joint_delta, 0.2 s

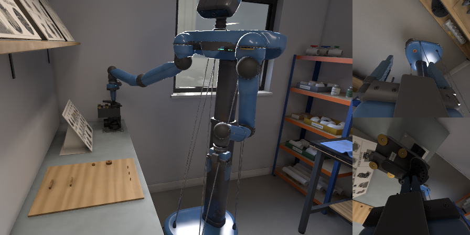R joints 81 59 45 0 -103 -6, 180 -854 1112, 0 -1 -100, -97 -25 0, 8. L joints 5 -20 131 0 -111 -5, 300 235 954, 0 0 -100, 0 -100 0, 94. Torso joints 789. Base. Camera 1180 743 1541, -71 -64 -30, -68 73 4

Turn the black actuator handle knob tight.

R499503485498506796501 L497501500499499503500 B500500500
